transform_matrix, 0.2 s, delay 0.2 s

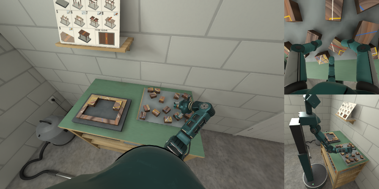R 540 -185 80, 19 18 -97, -68 -68 -26, 61, tips 0 -39 153, 33 19 153, -33 19 152. Base. Camera 106 16 731, 64 13 -76, 20 -98 0
matrix: 0.707 -0.682 0.188 0.540 -0.707 -0.683 0.182 -0.185 0.005 -0.262 -0.965 0.080; gripper: 0.061; thumb: 0.000 -0.039 0.153; index: 0.033 0.019 0.153; middle: -0.033 0.019 0.152
base: 0.000 0.000 0.000

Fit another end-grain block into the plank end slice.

matrix: 0.708 -0.681 0.187 0.539 -0.707 -0.685 0.180 -0.185 0.006 -0.259 -0.966 0.072; index: 0.034 0.019 0.153; middle: -0.034 0.019 0.152
